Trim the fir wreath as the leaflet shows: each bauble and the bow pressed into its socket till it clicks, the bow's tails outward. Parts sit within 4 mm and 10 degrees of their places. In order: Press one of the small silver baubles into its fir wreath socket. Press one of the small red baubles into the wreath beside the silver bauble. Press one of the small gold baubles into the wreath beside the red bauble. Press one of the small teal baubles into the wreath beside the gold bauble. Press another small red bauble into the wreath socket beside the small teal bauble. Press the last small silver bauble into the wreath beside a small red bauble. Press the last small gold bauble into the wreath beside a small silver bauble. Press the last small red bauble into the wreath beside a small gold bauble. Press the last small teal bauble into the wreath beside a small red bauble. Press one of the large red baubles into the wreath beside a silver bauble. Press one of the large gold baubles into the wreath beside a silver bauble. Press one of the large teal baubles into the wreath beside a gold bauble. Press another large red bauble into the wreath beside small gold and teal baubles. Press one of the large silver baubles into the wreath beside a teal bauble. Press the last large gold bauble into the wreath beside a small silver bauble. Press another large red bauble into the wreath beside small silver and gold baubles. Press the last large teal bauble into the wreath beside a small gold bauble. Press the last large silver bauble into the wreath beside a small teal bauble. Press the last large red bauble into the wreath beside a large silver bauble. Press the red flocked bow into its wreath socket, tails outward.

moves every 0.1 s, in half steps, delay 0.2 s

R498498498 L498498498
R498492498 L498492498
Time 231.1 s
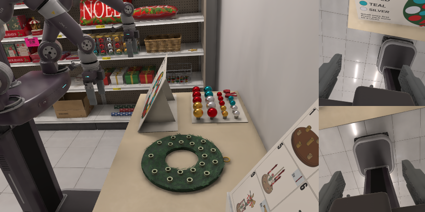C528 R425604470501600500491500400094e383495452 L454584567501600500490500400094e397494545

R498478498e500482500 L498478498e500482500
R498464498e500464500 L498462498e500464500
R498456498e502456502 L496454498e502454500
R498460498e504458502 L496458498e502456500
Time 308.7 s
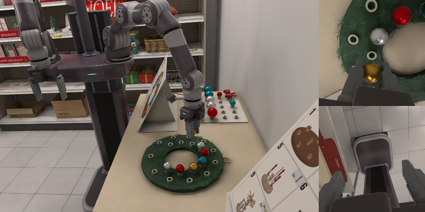C528 R384594455500600499400500507094e365485497 L522638442500600500430500429028e493524472

L498522501
L496528501
L498526501
L497522503
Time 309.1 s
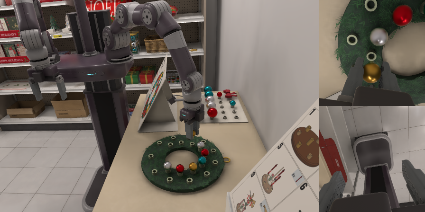C528 R384594455500600499400500507094e365485497 L521642442500600500430500429028e494528471

L499518503
L499514503
L499514503
L499512503
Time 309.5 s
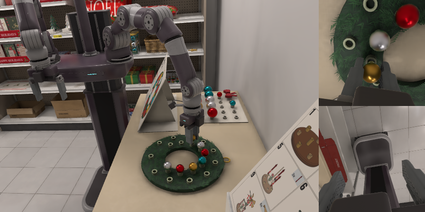C528 R384594455500600499400500507094e365485497 L521647442500600500430500429028e495532470

L498512501
L498506501
hold
hold
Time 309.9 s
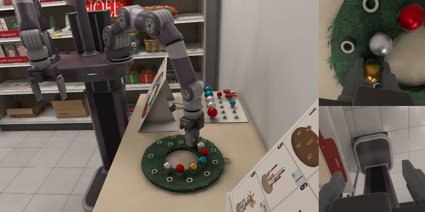C528 R384594455500600499400500507094e365485497 L521649442500600500430500429028e495534470

L498502501500500500515
L498500501500500500512
hold
hold
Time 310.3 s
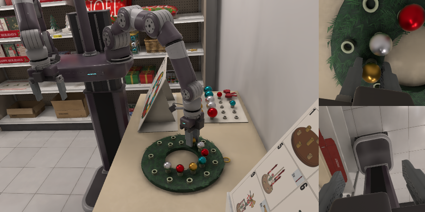C528 R384594455500600499400500507094e365485497 L521649442500600500430499428043e495534470

hold
hold
hold
hold
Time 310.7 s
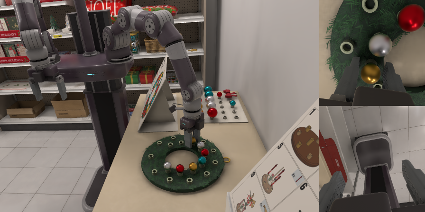C528 R384594455500600499400500507094e365485497 L521649442500600500430500429040e495534470

L499480503
L500462506
L507444523
L518438545500498500500
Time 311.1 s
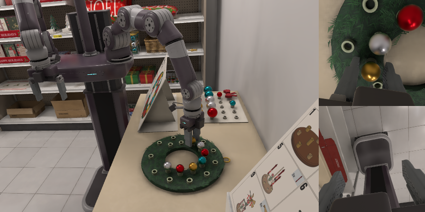C528 R384594455500600499400500507094e365485497 L522646442500600499430500429040e495530471

L530444570500496500500
L539456588
L543470597502496499500
L544480601502494499504
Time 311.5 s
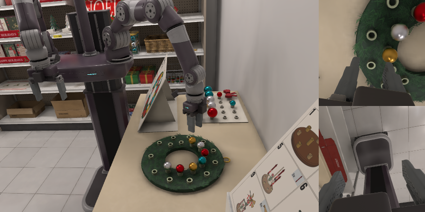C528 R384594455500600499400500507094e365485497 L528635455500600499431499427040e497520480

L545488603
L545492603501496502500
L546496605501496502500
L546498605502494499500
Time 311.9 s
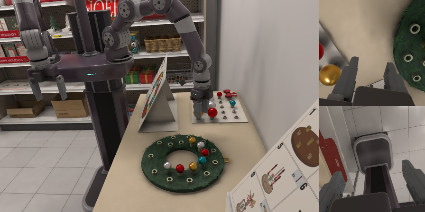C528 R384594455500600499400500507094e365485497 L537632476500600499434499425044e503516494

L546500605
L546500605502496499500
L547498602502494499500
L548498604
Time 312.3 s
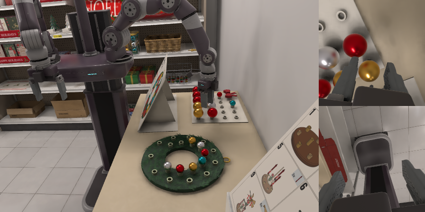C528 R384594455500600499400500507094e365485497 L547632497500600499436499423044e509517507

L546500605502496499500
L548500604502496499500
L547502602502494499500
L545504603
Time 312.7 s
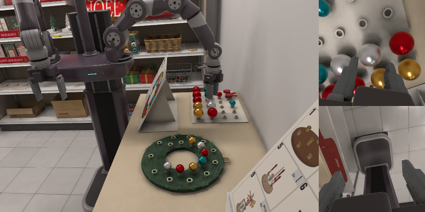C528 R384594455500600499400500507094e365485497 L557632518500600499439499421044e513521521

L545506603502496499500
L547508602501496497500
L541512593501494497500
L536516580
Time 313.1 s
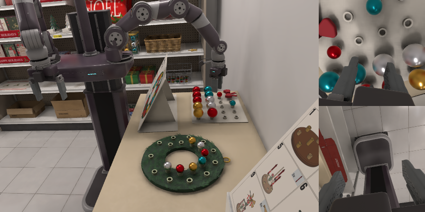C528 R384594455500600499400500507094e365485497 L567633539500600499442499419044e517528533

L525522559502498499500
L516522535
L506514515
hold
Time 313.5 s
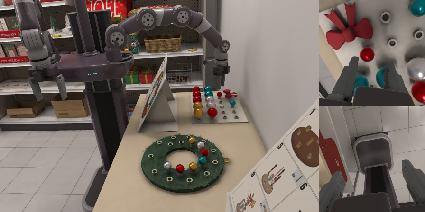C528 R384594455500600499400500507094e365485497 L573637552500600499443499418044e519538540

hold
hold
L498516501
L498534501
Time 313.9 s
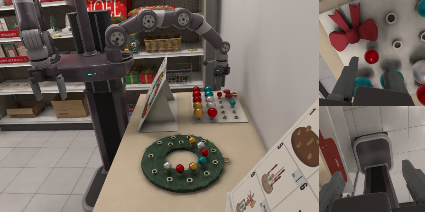C528 R384594455500600499400500507094e365485497 L573638553500600500443500418044e519539541

L497550499
L499552498
L497542499
L498526501
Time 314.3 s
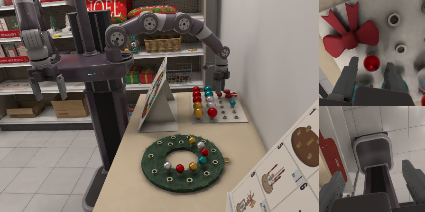C528 R384594455500600499400500507094e365485497 L573648553500600500443500418044e520547541

hold
L496502500
hold
L497498499500498500460
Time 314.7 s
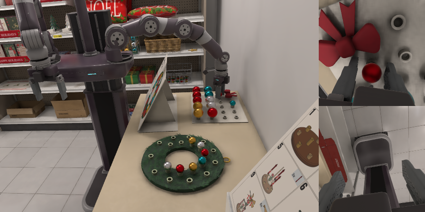C528 R384594455500600499400500507094e365485497 L573651553500600500443500418044e520551541

L499498498500498500460
L498498501500500500460
hold
hold
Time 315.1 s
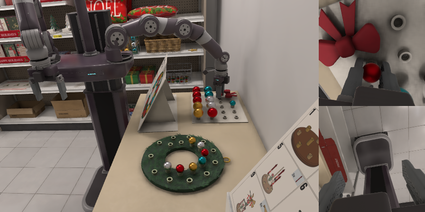C528 R384594455500600499400500507094e365485497 L573651553500600500444500417028e520551541

hold
L499480498
L499462496
L493444483
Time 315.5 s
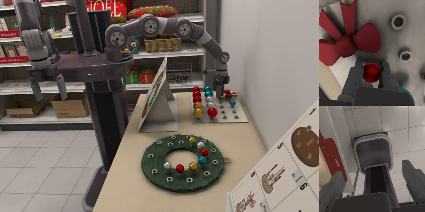C528 R384594455500600499400500507094e365485497 L573650553500600500444500417028e520550541

L487434467500498500500
L480436439498494501500
L473444416498492501500
L471460400499492503500
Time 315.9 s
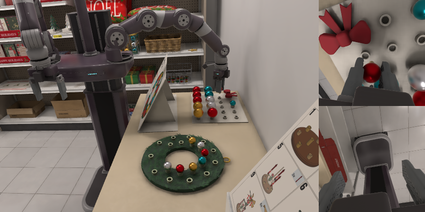C528 R384594455500600499400500507094e365485497 L572638546501600500445500416028e519536537

L469472394501492502500
L470484391501492502500
L468488392498492501500
L466492393498492501500
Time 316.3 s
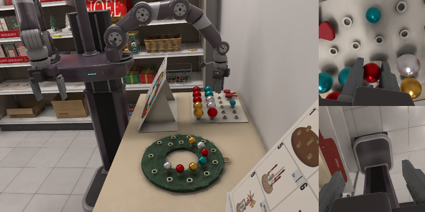C528 R384594455500600499400500507094e365485497 L566632525501600501451501413028e516526524

L464496394498492501500
L463498394498492501500
L460498393498490501500
L457498397498490501500
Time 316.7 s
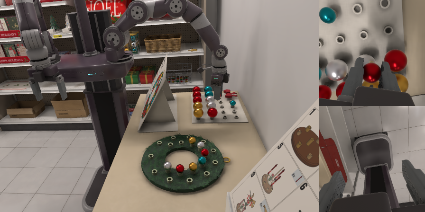C528 R384594455500600499400500507094e365485497 L559631503501600500456500410028e513522511

L453498398498492501500
L446498401500492500500
L440498403500490500500
L436498409498490501500
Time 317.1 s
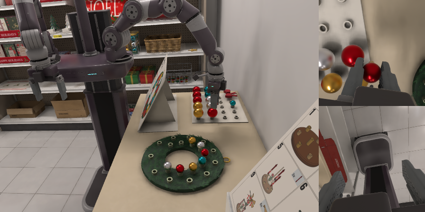C528 R384594455500600499400500507094e365485497 L549631481501600500462501408028e508520498

L429500414498492501500
L423502419498492501500
L419502425498492501500
Re500502500 L413506431499492503500e462492446
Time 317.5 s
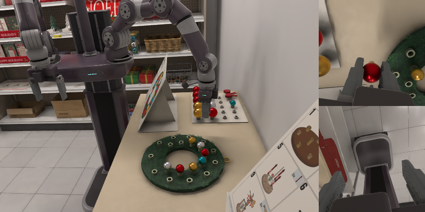C528 R384594455500600499400500507094e365485497 L535631463501600500468500405028e500518486

L409508439499492503500
L413514448498494501500
L424518461498494501500
L447522476
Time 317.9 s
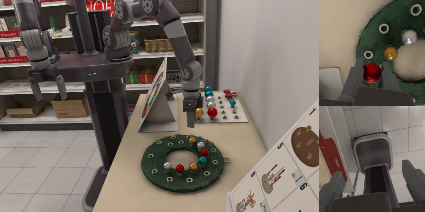C528 R384594455500600499400500507094e365485497 L518634450500600500473500404028e492517476

L471522488
L488516496
hold
hold
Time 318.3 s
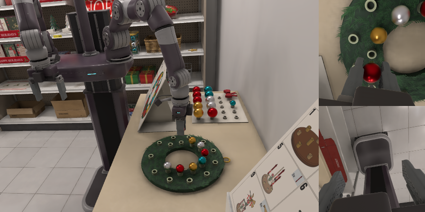C528 R384594455500600499400500507094e365485497 L510638446500600499475499403028e489520472

hold
hold
L499510503
L499522503
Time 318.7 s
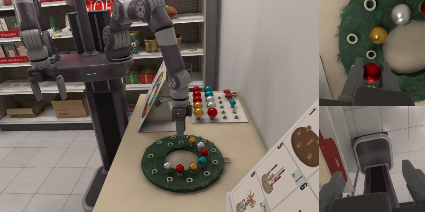C528 R384594455500600499400500507094e365485497 L510638446500600499475499403028e489520472

L497528503
L496526501
L498522501
L499518503
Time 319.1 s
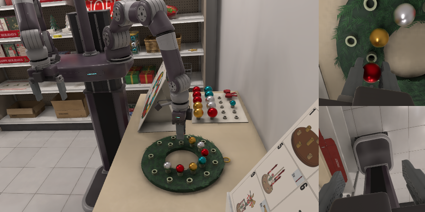C528 R384594455500600499400500507094e365485497 L510644446500600500475500403028e490524470

L499514503
L499512503
L498512501
L498512501
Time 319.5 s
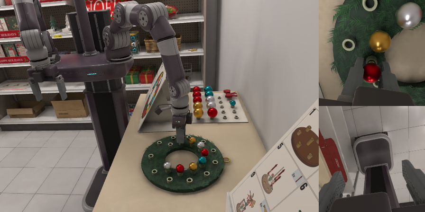C528 R384594455500600499400500507094e365485497 L510648446500600500475499403028e491528470

hold
hold
L496502501
hold
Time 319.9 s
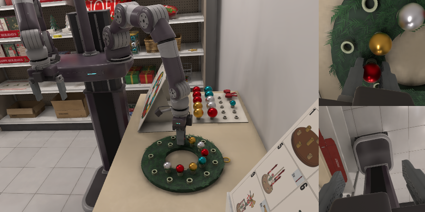C528 R384594455500600499400500507094e365485497 L510649446500600499475499403028e491529469

L496502501500500500515
L496500501500500500512
L498498501
hold
hold
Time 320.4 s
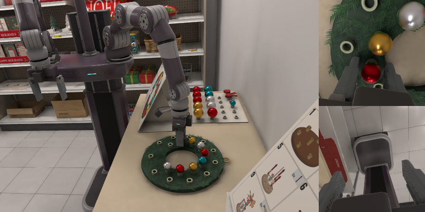C528 R384594455500600499400500507094e365485497 L510649446500600500475500403040e491529469

hold
hold
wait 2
L499480503
L504460505500502500500
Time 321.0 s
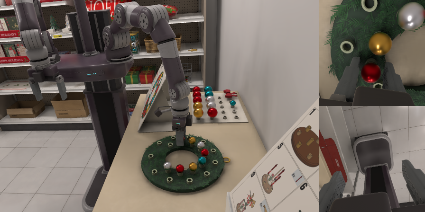C528 R384594455500600499400500507094e365485497 L510649446500600499475499403040e491529469

L527446513500510500500
L550444523499518498500
L573452538499528498500
L588464549499536498500
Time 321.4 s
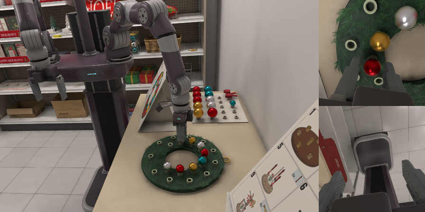C528 R384594455500600499400500507094e365485497 L516640448500600499469499405040e492522473

L591476556499540498500
L587486562501540497504
L582490566501538497500
L577492570501538497500
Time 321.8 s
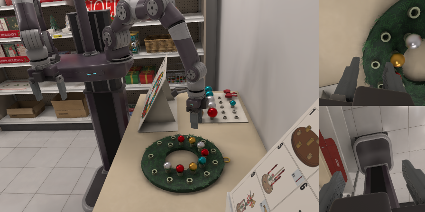C528 R385594455500600499400500507094e365485497 L534634459501600498444499417042e501520483

L573496576500540496500
L570498580500540496500
L567500583502540495500
L565500584502540495500
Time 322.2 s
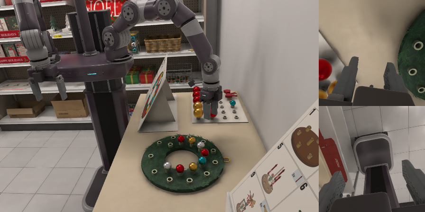C528 R384594455500600499400500507094e365485497 L550633474502600498423500436044e509522494

L562500587503540497500
L559500589503538497500
L559500589503538497500
L557502589502540495500
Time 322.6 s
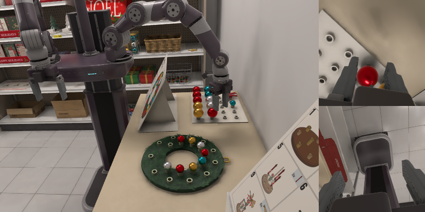C528 R384594455500600499400500507094e365485497 L562634490503600498410502457044e515526505

L558502591502540495500
L556504592505538496500
L553506585505536496500
L547510576503532497500
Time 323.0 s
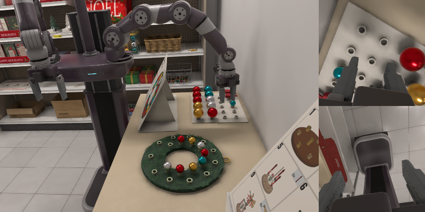C528 R384594455500600499400500507094e365485497 L575634508505600498401505484044e519533517

L535512557503524497500
L521514537503516497500
L509510518
hold
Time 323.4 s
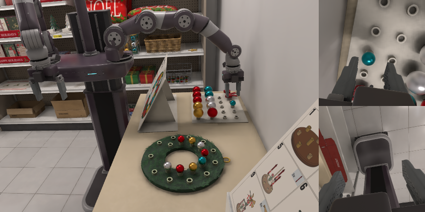C528 R384594455500600499400500507094e365485497 L583636522506600499400506505044e522541524

hold
hold
L499508498
L499522498
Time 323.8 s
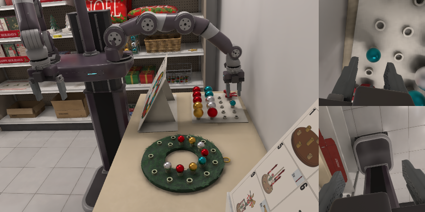C528 R384594455500600499400500507094e365485497 L584637524507600500401507507044e522542524

L497538497
L497546497
L497544499
L498536501
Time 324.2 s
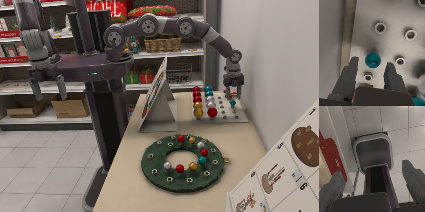C528 R384594455500600499400500507094e365485497 L584645523507600500400507507044e522549524

L498524501
L497516499
hold
L498500501
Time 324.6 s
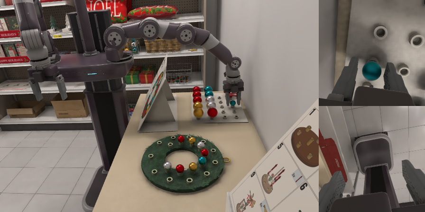C528 R384594455500600499400500507094e365485497 L584651523507600500400507507044e523555523

hold
L498498501500502500460
L498498501500502500460
L497498499500500500472
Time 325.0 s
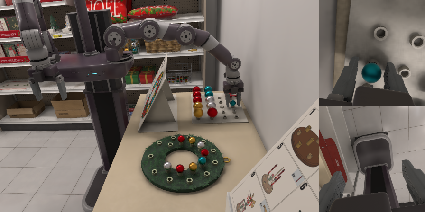C528 R384594455500600499400500507094e365485497 L584651523507600500401507508028e523555524

hold
hold
hold
L498480501
L496462500
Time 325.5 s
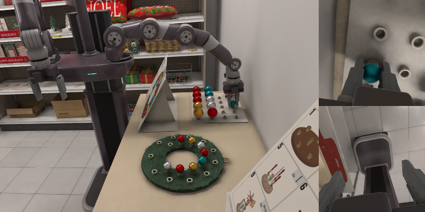C528 R384594455500600499400500507094e365485497 L584651523507600500401507507028e523555523

L487442490500504500500
L473434476500508500500
L454434456500514500500
L437444439501520502500
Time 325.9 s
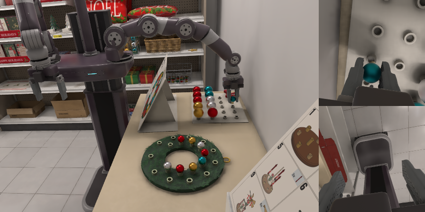C528 R384594455500600499400500507094e365485497 L582641521508600500401508510028e522543522

L426458428501524502500
L422472423499526503500
L422482421499528503500
L421488419499528503500
